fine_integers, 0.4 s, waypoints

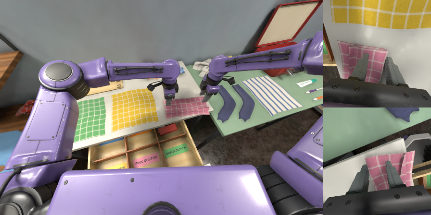R 490 -256 156, 0 0 -100, -100 -7 0, 41. L 473 -47 156, 0 0 -100, 100 7 0, 40. Base. Camera 118 -2 651, 53 -2 -85, -3 -100 0
49008,-25623,15573,-22981,21418,-85,4053,47331,-4718,15569,-21391,-22976,26,4046,0,0,0

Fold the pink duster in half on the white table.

49024,-25658,13176,-22976,21421,-75,4052,47158,-4972,13207,-21386,-22978,24,4046,11,0,-5
